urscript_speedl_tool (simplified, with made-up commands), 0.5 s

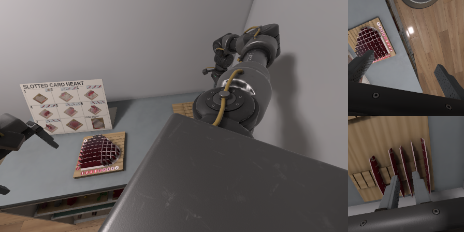R 257 578 708, 1 100 -1, -17 1 99, 24. L -344 337 140, 0 100 0, -41 0 -91, 110. Base. Head -66 49. Camera 730, 0 75 66, 100 0 0

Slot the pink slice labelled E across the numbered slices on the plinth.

right: speedl(in_tool([-0.050, -0.008, 0.036, 0.00, 0.00, 0.00]), a=5)
right: rq_move(199)
left: speedl(in_tool([0.000, 0.000, 0.000, 0.00, 0.00, 0.00]), a=5)
left: rq_move(0)
set_base([0.000, 0.000, 0.000])
set_head([0.00, 0.00])
